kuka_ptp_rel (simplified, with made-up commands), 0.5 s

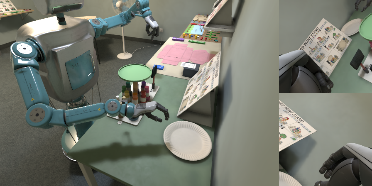R joints 59 31 -56 84 0 -21 55, 718 -117 909, 65 27 -70, 65 28 71, 18, tips 15 31 125, 21 64 125, 4 64 126. L joints 71 85 -31 118 92 -81 15, 449 380 1073, 0 0 -100, -95 30 0, 0, tips 22 -44 80, 18 -47 124, 6 -43 75. Torso joints 237. Base. Camera 849 -593 1419, -36 71 -61, 89 45 -1

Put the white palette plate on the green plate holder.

R: PTP_REL {A1 -8.60, A2 -6.62, A3 7.28, A4 -9.89, A5 -9.67, A6 9.47, A7 -0.93}
R: GRIP(17.7)
